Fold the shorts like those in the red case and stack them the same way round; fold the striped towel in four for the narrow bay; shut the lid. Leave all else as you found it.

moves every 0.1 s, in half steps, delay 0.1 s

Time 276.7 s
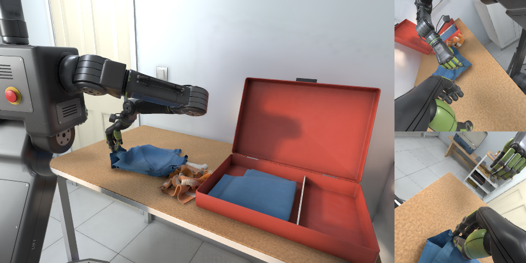C519 R416598489504600498409504540000t517545622i523557626m504552624r487550622l473551609e500534445 L358577511500600500406500535049t515485625i521421625m504421625r487421622l472419610e266530497

R526446541i497482492m500493497
R528448545501496503500
R531456547501494503500r500499499
R535466549501494503500t501522489i496481493
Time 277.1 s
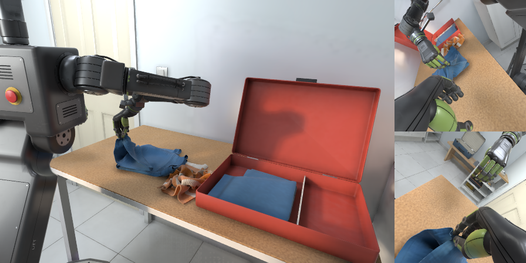C519 R421586499501600499407501537000t518546622i524557626m503551624r487549622l473550609e501527446 L358577511500600500406500535049t515485625i521421625m504421625r487421622l472419610e266530497

R541480551502496501500
R548492551502496501500r500499500l500499500
R553500547i498480492m501493497
R557502544500498500500
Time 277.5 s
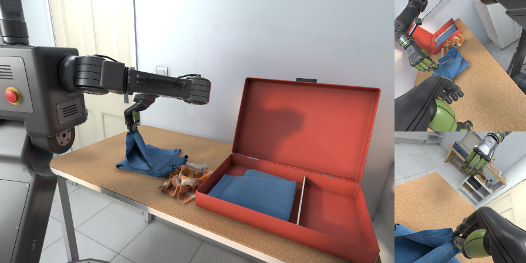C519 R431583510500600500406500534000t517545622i522557627m503551624r487548621l473550609e501525447 L358577511500600500406500535049t515485625i521421625m504421625r487421622l472419610e266530497

R559502541501498498500r500499500
R562504536501498498500t501523489i491484493
R562510533500498500500
R561516531501500503500i492484493
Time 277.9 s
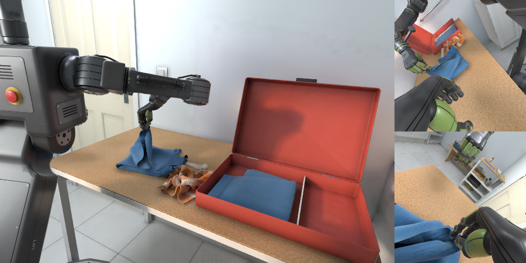C519 R445584519500600501405499533000t515547622i525555626m503552626r487547621l473549609e501526448 L358577511500600500406500535049t515485625i521421625m504421625r487421622l472419610e266530497

R560524525501502503500i497480492m502490495
R560532522502504504500
R557540518i499479491e496512507
R552542515502502501500t505522488e493512510 Le501492503
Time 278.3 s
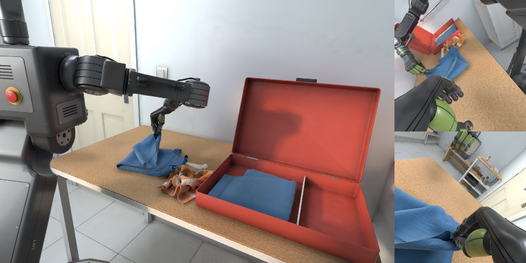C519 R458590525496600501406496534000t513547622i522557627m502554627r487547621l473549609e500528448 L358577511500600500406500535049t515485625i521421625m504421625r487421622l472419610e266530497

R541536510502502501500e495512508
R528526504502502501500
R513512502
hold
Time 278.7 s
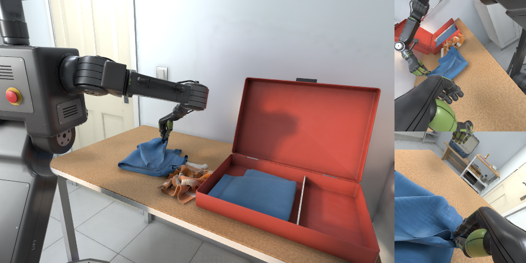C519 R466597527495600502407495535000t513547622i521557627m502554627r487547621l473549609e499531450 L358577511500600500406500535049t515485625i521421625m504421625r487421622l472419610e265529497

hold
hold
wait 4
R504504498501500503500 L514498490
R512510500 L534500481
